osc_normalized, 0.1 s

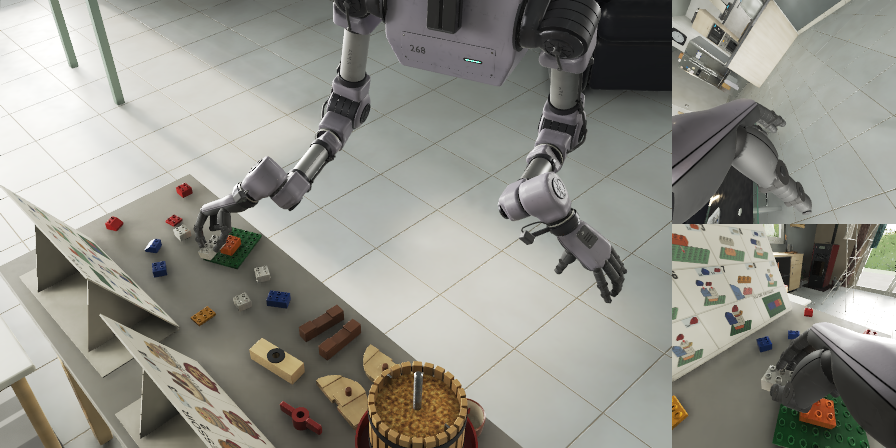R 426 -435 63, 53 2 -85, 4 -100 0, 24, tips 16 28 123, 22 65 124, 5 69 125, -12 41 57, -27 39 52. L 203 379 111, -18 7 -98, -23 -97 -3, 96, tips 15 12 123, 26 -105 124, 5 -106 125, -16 -106 122, -40 -102 103. Base. Camera 1364 515 1212, -64 -41 -65, -50 87 -5

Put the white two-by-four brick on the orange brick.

[-0.100, 0.016, 0.009, -0.001, 0.000, 0.031, 0.83, -0.002, 0.007, -0.003, -0.001, -0.006, -0.002, 0.000, -0.013, -0.009, 0.000, 0.000, 0.000, 0.000, 0.000, 0.000, 0.000, 0.000, 0.000, 0.000, 0.000, 0.000, -1.00, 0.000, 0.000, 0.000, 0.000, 0.000, 0.000, 0.000, 0.000, 0.000, 0.000, 0.000, 0.000, 0.000, 0.000, 0.000, 0.000, 0.000, 0.000]
